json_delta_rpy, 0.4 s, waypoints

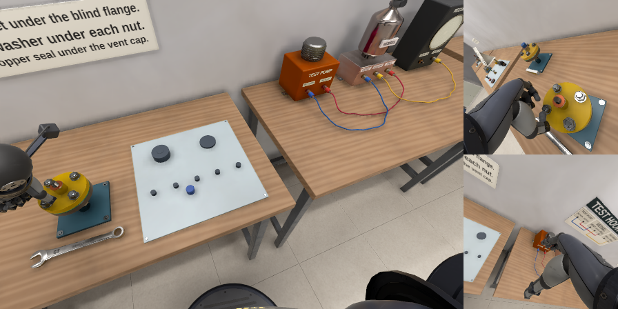R 479 -292 509, 0 0 -100, 100 0 0, 96, tips 15 -12 123, 21 106 124, 4 106 125, -13 107 122, -28 104 102. L 426 397 136, 1 -1 -100, -39 -92 0, 14, tips 17 -27 107, 17 -67 108, 6 -44 74, -10 -40 66, -21 -40 59. Camera 124 -13 607, 60 -10 -79, -17 -99 0

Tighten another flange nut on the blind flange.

{"right": {"position": {"x": 0.1, "y": -0.3, "z": -0.2}}, "left": {"position": {"x": -1.0, "y": 1.0, "z": -13.4}, "rotation": {"roll": 0.0, "pitch": 0.3, "yaw": 25.2}, "thumb": {"thumb_x": 0.4, "thumb_y": 0.3, "thumb_z": 0.0}, "index": {"index_x": 0.0, "index_y": 0.2, "index_z": -0.1}, "middle": {"middle_x": 0.0, "middle_y": -0.1, "middle_z": -0.6}, "ring": {"ring_x": -0.1, "ring_y": 0.1, "ring_z": -0.1}, "little": {"little_x": -0.3, "little_y": 0.0, "little_z": -0.6}}}
